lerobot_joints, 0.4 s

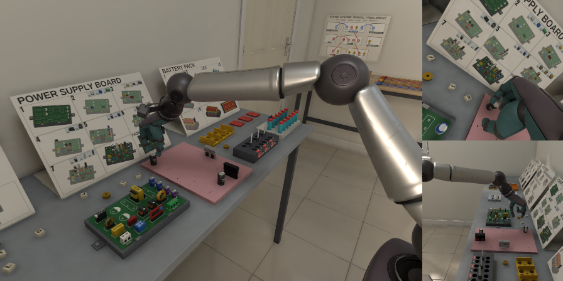R joints 8 47 36 58 -41 47 26, 750 117 877, 1 0 -100, 100 5 1, 18, tips 15 24 124, 15 70 125, 7 42 72, -10 41 63, -22 39 57. Torso joints 483. Base. Camera 182 515 1251, 58 -68 -45, -76 -65 2
{"j1.pos": 8.1, "j2.pos": 47.0, "j3.pos": 35.8, "j4.pos": 58.4, "j5.pos": -41.4, "j6.pos": 46.6, "j7.pos": 26.4, "grip.pos": 18, "thumb_x.pos": 14.9, "thumb_y.pos": 23.5, "thumb_z.pos": 124.3, "index_x.pos": 15.0, "index_y.pos": 69.9, "index_z.pos": 125.4, "middle_x.pos": 6.7, "middle_y.pos": 42.5, "middle_z.pos": 72.1, "ring_x.pos": -10.1, "ring_y.pos": 41.2, "ring_z.pos": 62.9, "little_x.pos": -21.5, "little_y.pos": 39.3, "little_z.pos": 57.3, "t1.pos": 482.5, "forward.pos": 0.0, "left.pos": 0.0, "turn_left.pos": 0.0}

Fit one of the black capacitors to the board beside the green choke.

{"j1.pos": 7.9, "j2.pos": 56.3, "j3.pos": 36.1, "j4.pos": 45.5, "j5.pos": -40.3, "j6.pos": 48.6, "j7.pos": 18.1, "grip.pos": 19, "thumb_x.pos": 15.0, "thumb_y.pos": 23.6, "thumb_z.pos": 124.3, "index_x.pos": 15.0, "index_y.pos": 69.7, "index_z.pos": 125.4, "middle_x.pos": 5.7, "middle_y.pos": 43.5, "middle_z.pos": 73.6, "ring_x.pos": -10.0, "ring_y.pos": 40.2, "ring_z.pos": 65.3, "little_x.pos": -21.6, "little_y.pos": 39.2, "little_z.pos": 59.8, "t1.pos": 482.5, "forward.pos": 0.0, "left.pos": 0.1, "turn_left.pos": 0.0}
